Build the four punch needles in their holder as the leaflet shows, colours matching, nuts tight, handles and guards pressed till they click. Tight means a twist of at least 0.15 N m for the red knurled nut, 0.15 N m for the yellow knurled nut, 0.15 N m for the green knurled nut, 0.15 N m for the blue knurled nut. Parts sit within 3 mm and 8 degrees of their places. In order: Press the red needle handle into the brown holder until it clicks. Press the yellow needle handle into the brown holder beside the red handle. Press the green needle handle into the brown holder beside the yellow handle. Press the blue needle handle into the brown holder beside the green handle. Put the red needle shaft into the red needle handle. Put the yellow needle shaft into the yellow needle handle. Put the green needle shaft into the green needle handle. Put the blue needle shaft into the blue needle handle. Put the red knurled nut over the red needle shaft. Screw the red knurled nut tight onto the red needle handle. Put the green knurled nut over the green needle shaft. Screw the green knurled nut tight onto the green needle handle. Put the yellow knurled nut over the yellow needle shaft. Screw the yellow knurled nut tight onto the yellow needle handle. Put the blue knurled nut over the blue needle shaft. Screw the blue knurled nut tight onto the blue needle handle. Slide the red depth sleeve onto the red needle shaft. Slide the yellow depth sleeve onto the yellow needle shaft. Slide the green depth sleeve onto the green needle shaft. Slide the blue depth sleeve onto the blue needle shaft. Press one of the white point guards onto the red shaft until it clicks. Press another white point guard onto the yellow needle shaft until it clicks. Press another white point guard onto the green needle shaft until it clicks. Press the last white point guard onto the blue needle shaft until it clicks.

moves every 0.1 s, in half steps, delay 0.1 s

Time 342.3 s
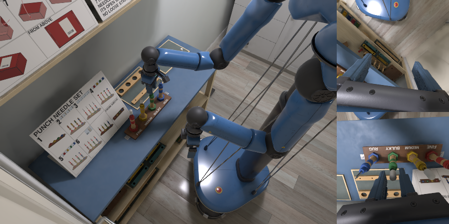C556 R486741443500600500455500411030e564699454 L530743367500600500498500400094e605706350

R509468548
R516488573
R521506592
R522520598
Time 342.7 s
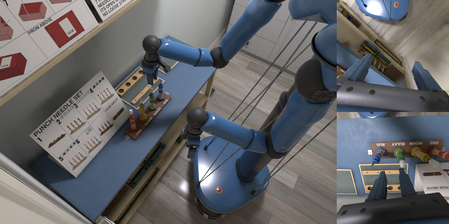C556 R488734453499600500455500411030e565699458 L530743367500600500498500400094e605706350

R520526598
R521530594
R523534592
R523536594
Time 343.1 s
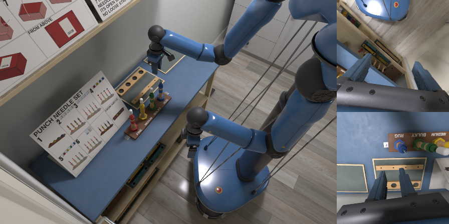C556 R493740475500600499455499411030e570701464 L530743367500600500498500400094e605706350

R521534594
R523534592
R525534592
R527532593
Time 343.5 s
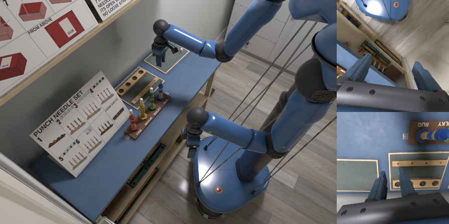C556 R498748495500600499455499411030e573702469 L530743367500600500498500400094e605706350

R529530591
R533528592
R538526590
R544522587
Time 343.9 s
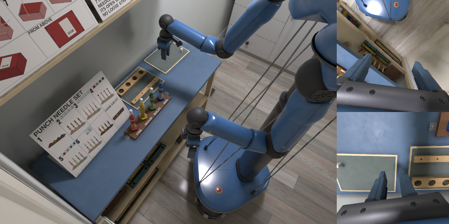C556 R505755516500600499455499411030e574701475 L530743367500600500498500400094e605706350

R552520586
R559516583
R559510581
R557508581
